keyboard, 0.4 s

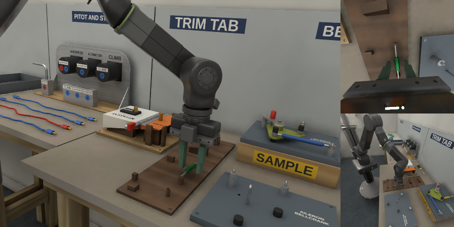R 75 309 599, 0 100 0, 87 0 -49, 35. Base. Camera 345, 2 29 96, 100 -8 0

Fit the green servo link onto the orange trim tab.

> f3
